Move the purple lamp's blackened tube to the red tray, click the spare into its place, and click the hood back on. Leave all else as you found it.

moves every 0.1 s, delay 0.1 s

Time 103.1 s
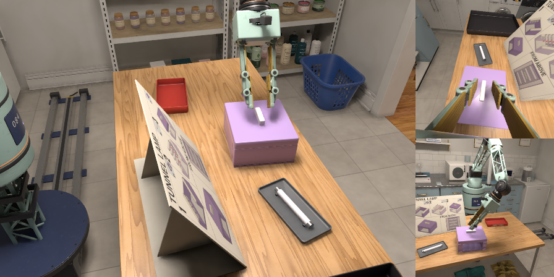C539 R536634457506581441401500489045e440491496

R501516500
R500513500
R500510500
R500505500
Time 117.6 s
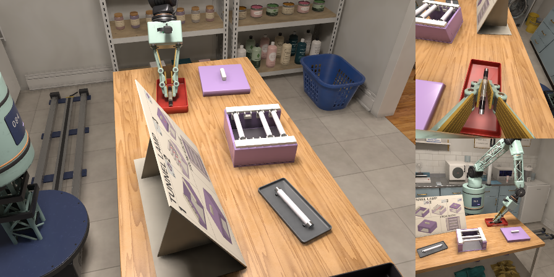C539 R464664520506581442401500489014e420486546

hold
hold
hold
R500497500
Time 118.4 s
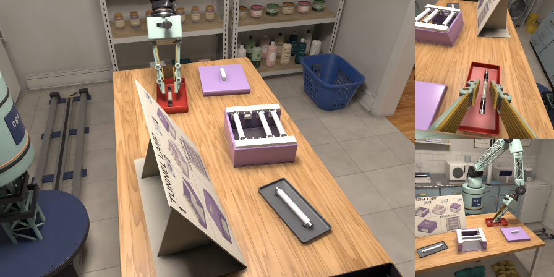C539 R465656519507582443401501489032e416480543

R518471472
R526478461499498501500
R532485453499497501500
R533489452499496500500
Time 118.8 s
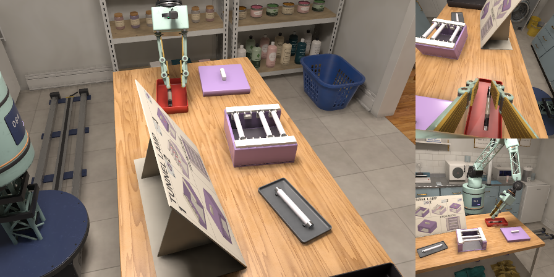C539 R474646505507582443401499486038e416473529

R533493451498495499500
R533495451498495498500
R533496452498495498500
R533496452498495498500
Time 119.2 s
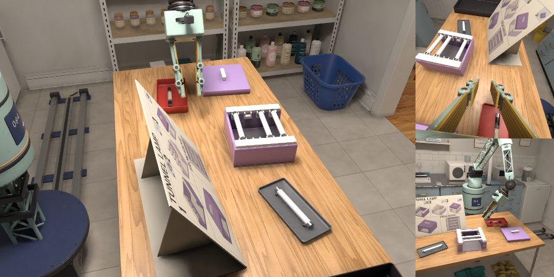C539 R488643485510582443402499481037e421473515

R534497451498495499500
R534497451498495499500
R534497451499494498500
R533497451499494498500
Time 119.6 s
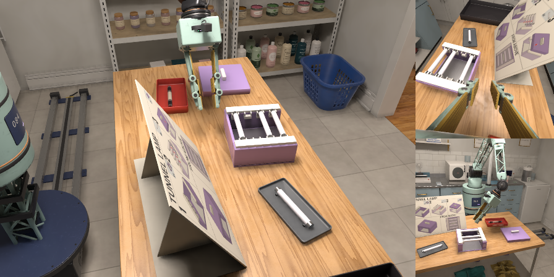C539 R501642465513581444403498475038e426475501

R533495451498495498500
R534496452498495498500
R534496452498495497500
R533497451499495497500
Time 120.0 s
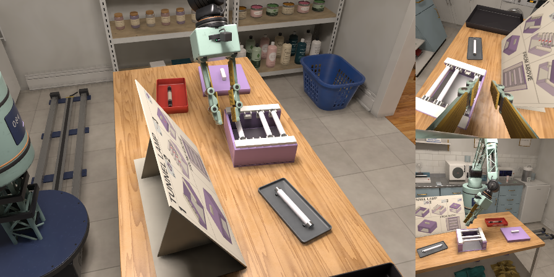C539 R515640445517581444405499469038e430477488

R534497452499494498500
R534496451499494498500
R534496451498495498500
R534497451498495498500
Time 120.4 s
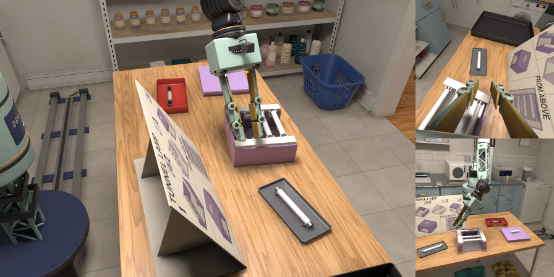C539 R528639425521581445407499463038e433481475

R534500451498495498500
R534501451499494497500
R534507452499494497500
R533514453499495497500
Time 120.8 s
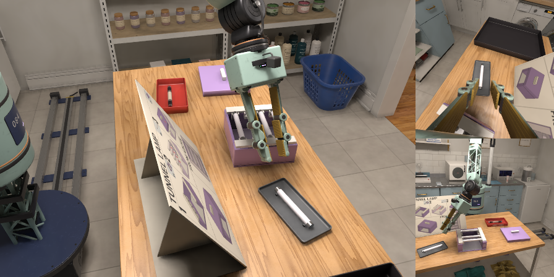C539 R542639405524581446410499457038e438489463

R528525461498496498500
R522531470498497498500
R513531483
R506524492499498497500
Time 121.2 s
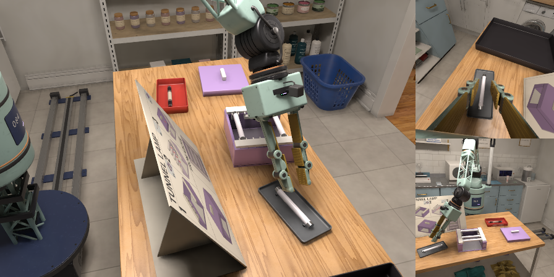C539 R551650392526580446411498454038e445501454

R502513499
hold
hold
hold
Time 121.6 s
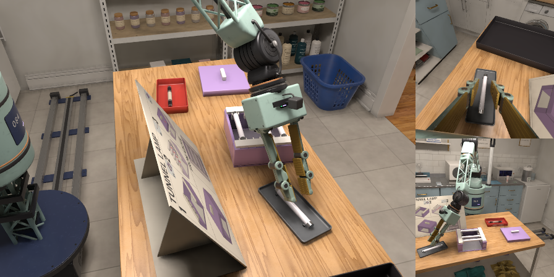C539 R551653391528579446412500453037e446503454

R500508500
R501516500500501500500
R501522500
R501521500
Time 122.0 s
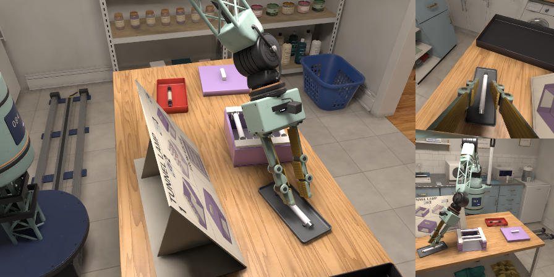C539 R552659391528579446411500454038e448506453

R499516500
R500512500
hold
R500502500
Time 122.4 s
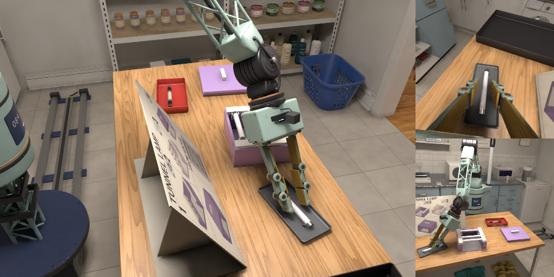C539 R552664391528579446411500454038e450510453

hold
R499500500500500500462
hold
R500500500
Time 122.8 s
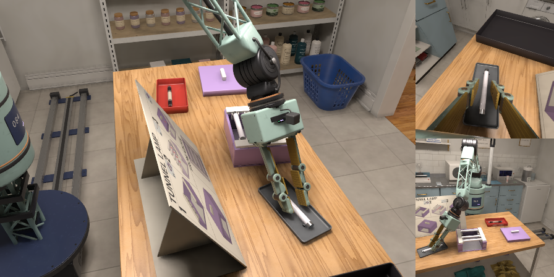C539 R551664391528579446411500454036e450510453

hold
hold
hold
hold
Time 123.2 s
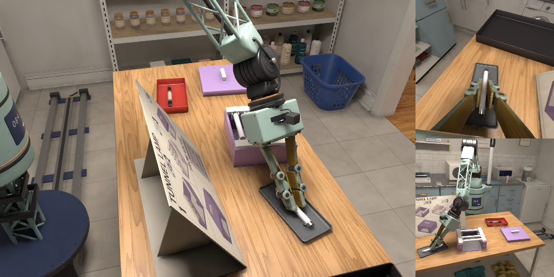C539 R551664391528579446411500454014e450510453

hold
R500491500
R500480501
R498467507501502500500
R496462514501504501500
R492462525501506502500
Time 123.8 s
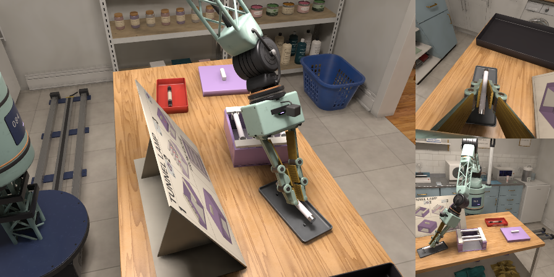C539 R551655393528579446411501455014e446502455

R489466536502508502500
R487473544502509502500
R485480548502509502500
R485486549502509502500
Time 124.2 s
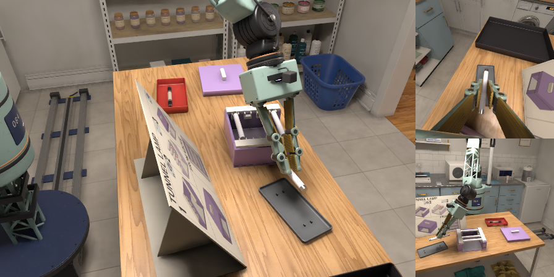C539 R546642408522581446407501464014e441492466

R484489550503510502500
R485492552503510503500
R484493552503509503500
R485495552503509502500
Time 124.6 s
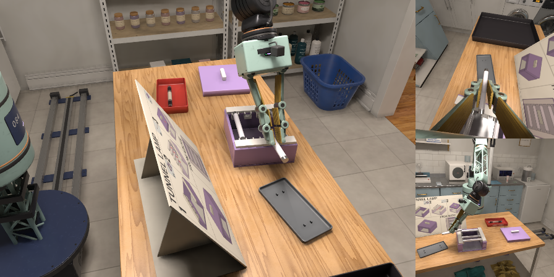C539 R540637428515583446403501476014e439488479

R484496551503509502500
R486499548503508502500
R487503542502507502500
R491506530
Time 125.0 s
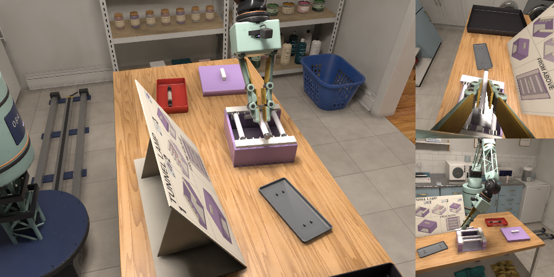C539 R534636448508584447401501486014e438487490

R495509519501502501500
R498507509
hold
hold
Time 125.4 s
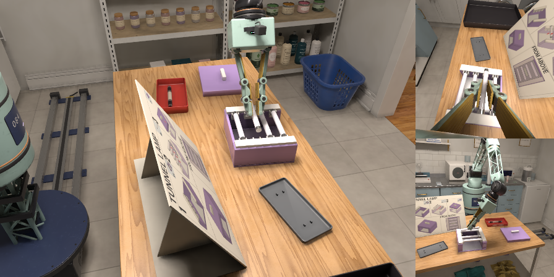C539 R532638455506585447401500489014e439489492

R500500500501500500500
hold
hold
hold
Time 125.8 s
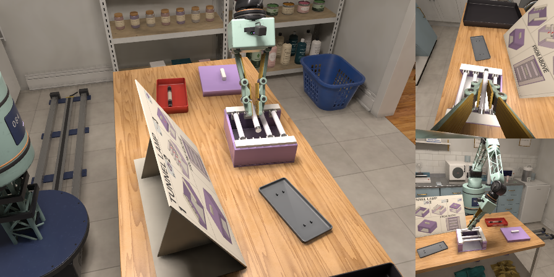C539 R532638455506585448401500489014e439488492

R500502500
R500505501
R500506501
R500506501
R499506501
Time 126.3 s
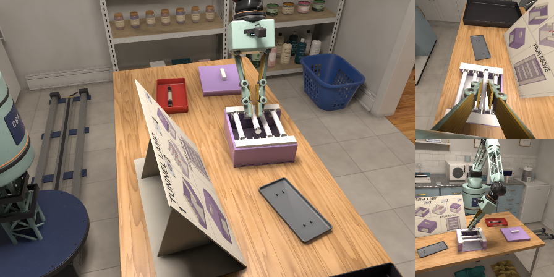C539 R532640456506585448401500489014e439490492

R499506502
R500506501
R500505501
R500506500
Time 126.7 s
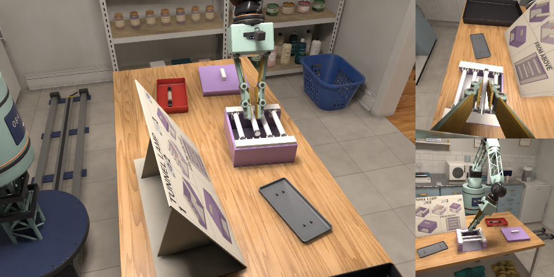C539 R531643456506585448401500489014e440491493

R500505500
R500506500
R500506499
R500504498
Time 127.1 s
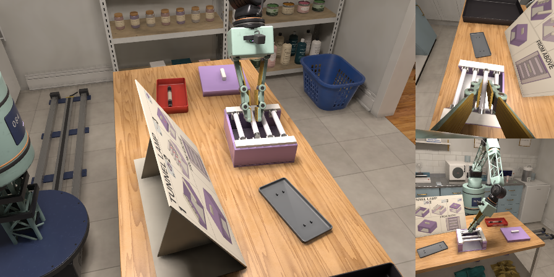C539 R531645456506585448401500489014e441492493

R500503497
R500503498498500500500
R500505500495500499500
R500506501493500499500
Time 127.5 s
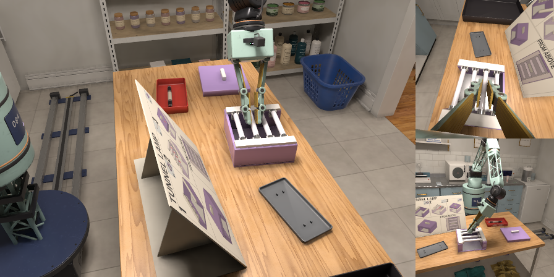C539 R531646455506584446401500489014e442494494

R500506501492500499500
R500505501
R500506500498500500500
R500506500
